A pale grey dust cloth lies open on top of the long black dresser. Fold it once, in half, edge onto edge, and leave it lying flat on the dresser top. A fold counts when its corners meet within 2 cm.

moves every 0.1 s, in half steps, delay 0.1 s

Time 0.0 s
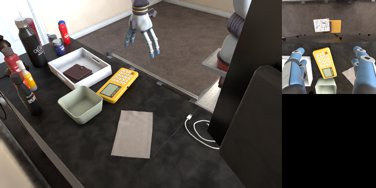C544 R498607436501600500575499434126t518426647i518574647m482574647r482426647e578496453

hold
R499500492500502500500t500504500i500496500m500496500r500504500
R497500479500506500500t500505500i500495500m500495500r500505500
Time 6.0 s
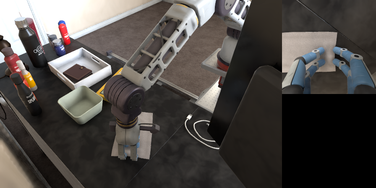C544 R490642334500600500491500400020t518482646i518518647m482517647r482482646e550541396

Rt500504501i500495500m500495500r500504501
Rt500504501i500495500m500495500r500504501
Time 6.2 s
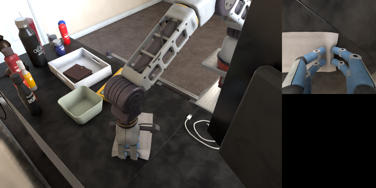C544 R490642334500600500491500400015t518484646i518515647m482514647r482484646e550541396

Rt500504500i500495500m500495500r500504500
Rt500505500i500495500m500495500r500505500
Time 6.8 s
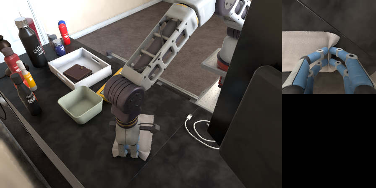C544 R490642334500600500491500400001t518492647i518508647m482507647r482490647e550541396

Rt500501499i500493499m500493499r500506499
Rt500507497i500490495m500490495r500510496
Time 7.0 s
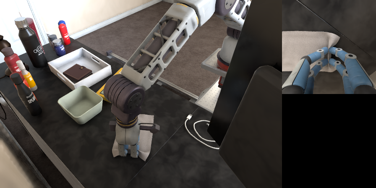C544 R490641334500600500491500400000t518492648i518508648m482506648r482490648e550541396

Rt500520490i500473484m500473484r500527485
Rt500530482i500461471m500460470r500540472
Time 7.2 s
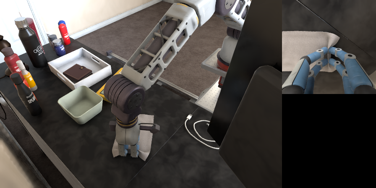C544 R490641334500600500491500400000t518491647i518507648m482506648r482491648e550541396

R500506500t500533479i500456466m500456465r500544467
R501498502r500543468
R501488502
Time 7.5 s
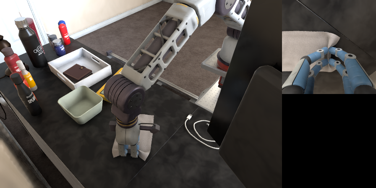C544 R490641334500600500491500400000t518492647i518506647m482505647r482491647e550541396

R500476504
R501470508
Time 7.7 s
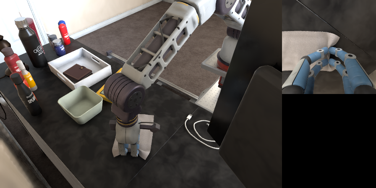C544 R490640334500600500491500400000t518492647i518506647m482505647r482491647e550540396

R503464516
R503462521
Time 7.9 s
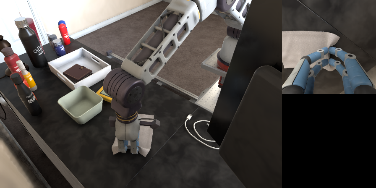C544 R490637335500600500491500400000t518492647i518506647m482505647r482491647e551538397

R502466523
R501474522
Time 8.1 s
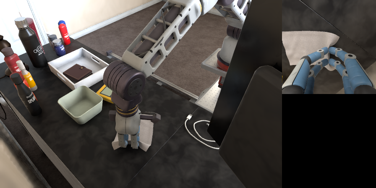C544 R490633337500600500491500400000t518492647i518506647m482505647r482491647e552535399

R502486514
Ri500457467
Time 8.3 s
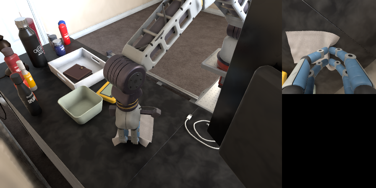C544 R490630339500600500491500400000t518492647i518506647m482505647r482491647e553533401

R500500500
hold
R499500503
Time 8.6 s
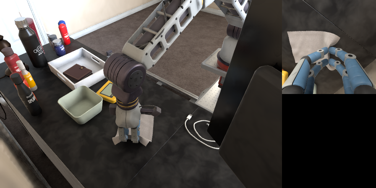C544 R490630340500600500491500400000t518492647i518506647m482505647r482491647e553532401

R501494513
R502484525
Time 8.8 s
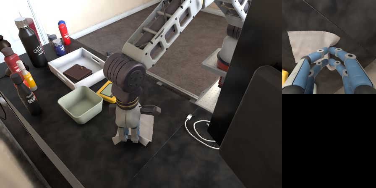C544 R490630340500600500491500400000t518492647i518506647m482505647r482491647e553532401

R505480541500502500500
R507484551
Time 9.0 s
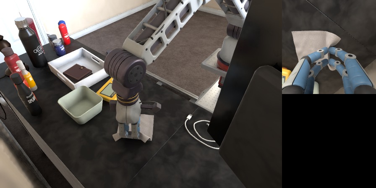C544 R490628343500600500491500400000t518492647i518506647m482505647r482491647e553530403

R508496558
R508508558
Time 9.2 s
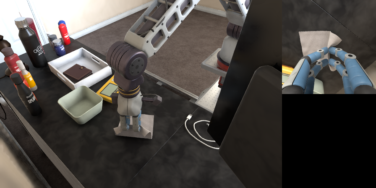C544 R491627349500600500490500401000t518492647i518506647m482505647r482491647e555526406

R506522554502502499500
R507530550
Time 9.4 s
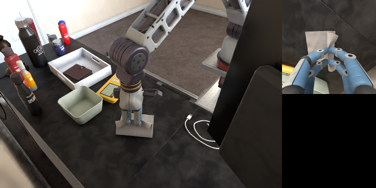C544 R492628355500600500490500401000t518492647i518506647m482505647r482491647e556523410

R504534540
R504532529
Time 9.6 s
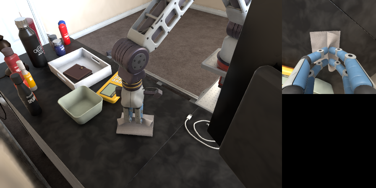C544 R493631360500600500489500401000t518492647i518506647m482505647r482491647e555522412

R502532519
R502526514500502500500
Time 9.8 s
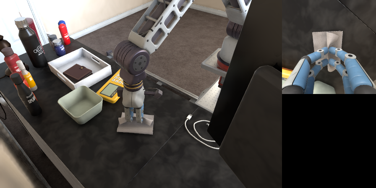C544 R493635362500600500489500401000t518492647i518506647m482505647r482491647e555521413

R502520510
R501516506
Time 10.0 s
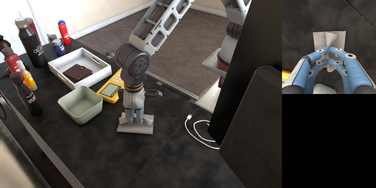C544 R493637364500600500488500401000t518492647i518506647m482505647r482491647e554522413

R501510502
hold
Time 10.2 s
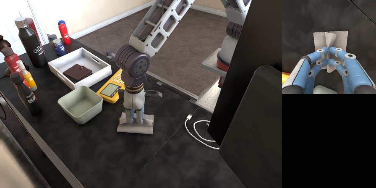C544 R493639364500600500488500401000t518492647i518506647m482505647r482491647e554522413

hold
hold
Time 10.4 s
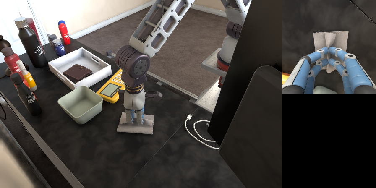C544 R493639364500600500488500401000t518492647i518506647m482505647r482491647e554522413

hold
Rt500532479i500458467m500457466
Rt500521487i500469479m500469479r500531480
Rt500500496i500496494m500497494r500505494
Rt500484499i500517499m500518499r500485499
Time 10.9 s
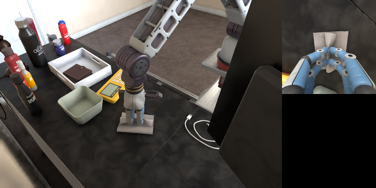C544 R493639364500600500488500401000t518492647i518506647m482505647r482491647e554522413

Rt500482500i500521500m500522499r500481500
Rt500483501i500521502m500521501r500481502
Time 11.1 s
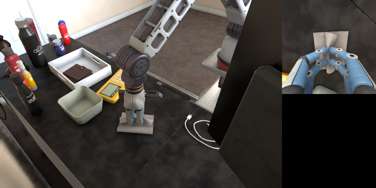C544 R493639364500600500488500401004t518488645i518508644m482508645r482490644e554522413

Rt500494501i500509501m500509501r500492501
Rt500500501m500502501
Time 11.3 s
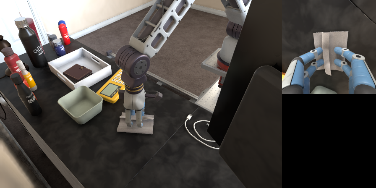C544 R493639364500600500488500401034t518474646i518524646m482524646r482475646e554522413

Rt500503499i500494499m500495499r500505499
Rt500508498i500486497m500487497r500513497
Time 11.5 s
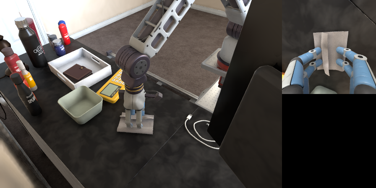C544 R493639364500600500488500401038t518473647i518527646m482527646r482473646e554522413

Rt500512497i500482495m500482495r500518495
R499500503t500507498i500490497m500490497r500511497
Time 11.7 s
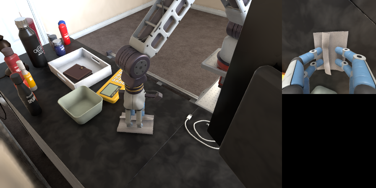C544 R493639364500600500488500401029t518476646i518521645m482522645r482478645e554522413

Rt500503500i500497500m500497500r500503500
Ri500501502m500502502r500498502
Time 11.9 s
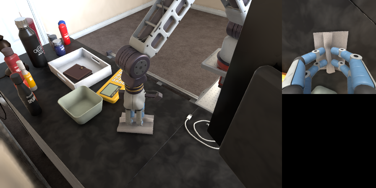C544 R493639364500600500488500401011t518484644i518511643m482512643r482489642e554522413

Rt500499501i500503502m500503502r500497502
Rt500499501m500503502r500497502
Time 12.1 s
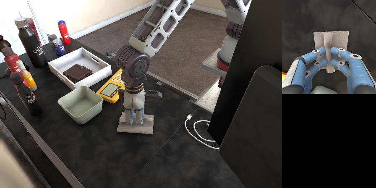C544 R493639365500600500488500401012t518484645i518512644m482513644r482488643e554522413

R501500502t500499501i500502501
R502500504t500499501i500502501m500502501r500498501
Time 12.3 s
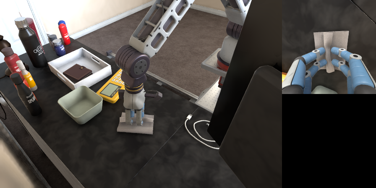C544 R493639365500600500488500401015t518483645i518514645m482515645r482485645e554522413

R501502508
R502506514
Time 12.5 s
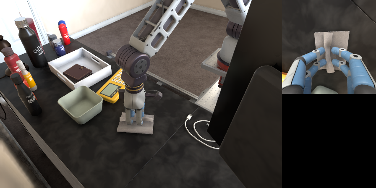C544 R493639365500600500488500401017t518482646i518515645m482516646r482485645e554522413

R503508521i500501501r500499501
R501506528m500501501
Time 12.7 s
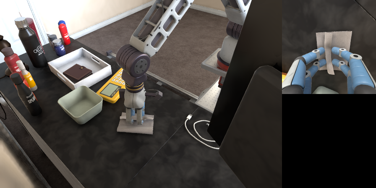C544 R494640367500600500488500401017t518482646i518515645m482516646r482484646e554522414

R502506534
R502502539t500498501i500504501m500504501r500496501
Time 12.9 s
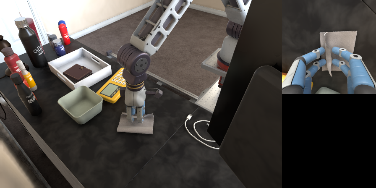C544 R494640370500600500488500401018t518482646i518516646m482517646r482483646e554521415

R504500540t500495500i500508500m500506500r500493500
R505500541t500492500i500509500m500508500r500491500
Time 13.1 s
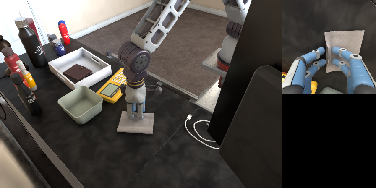C544 R494640374500600500488500401021t518481646i518518647m482519647r482482647e554520417

R505498541t500499500i500501500m500501500r500499500
R504486540t500499500i500502500m500502500r500498500
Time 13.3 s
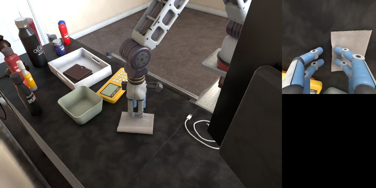C544 R495641378500600500488500401032t518476646i518523646m482523647r482476647e554518419

R503472536t500498500i500503500m500503500r500498500
R503450531t500493500i500507500m500507500r500493500
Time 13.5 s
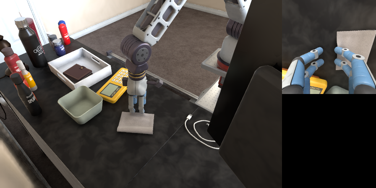C544 R495639382500600500488500401030t518477646i518523647m482523647r482477647e555516422

R502430523t500499500i500502500m500502500r500498500
R502420519t500498500i500503500m500503500r500497500
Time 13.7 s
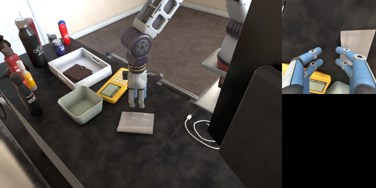C544 R495633385500600500488500401039t518472646i518527647m482527647r482473647e558513425

R500420515t500498500i500502500m500502500r500498500
R501428513t500494500i500506500m500506500r500494500
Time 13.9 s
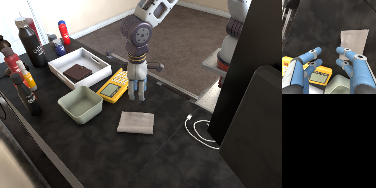C544 R496625387500600500488500401039t518473646i518528647m482528647r482472647e561510428

R501440508t500499500i500501500m500501500r500499500
R501454506t500497500i500504500m500503500r500497500
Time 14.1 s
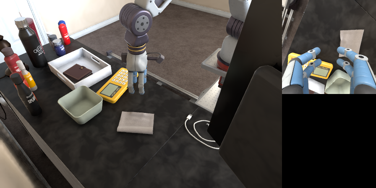C544 R496617388500600500488500401046t518469646i518531647m482531647r482469647e564507430

R501468506t500494500i500506500m500506500r500494500
R500484504t500491500i500509500m500509500r500491500
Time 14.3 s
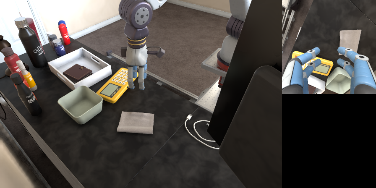C544 R496613389500600500488500401047t518468646i518532647m482531647r482469647e566505432

R500494500
hold
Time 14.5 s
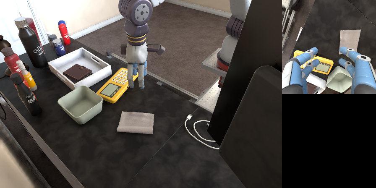C544 R496612389500600500488500401059t518462646i518537647m482537647r482463647e567505432

hold
hold
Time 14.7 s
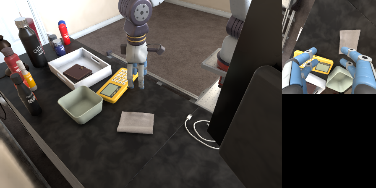C544 R496611389500600500488500401063t518461646i518539647m482539647r482461647e567505432

hold
hold
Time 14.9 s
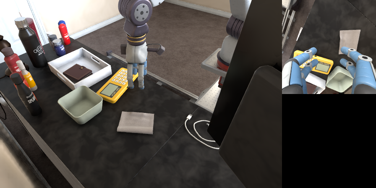C544 R496611389500600500488500401063t518460646i518539647m482539647r482461647e567505432

hold
hold
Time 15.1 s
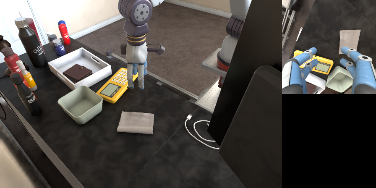C544 R496611389500600500488500401063t518460646i518539647m482539647r482461647e567505432

hold
hold
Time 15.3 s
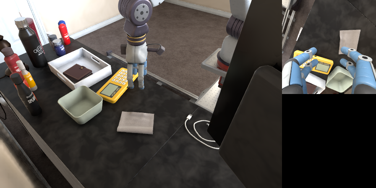C544 R496611389500600500488500401063t518460646i518539647m482539647r482461647e567505432

done
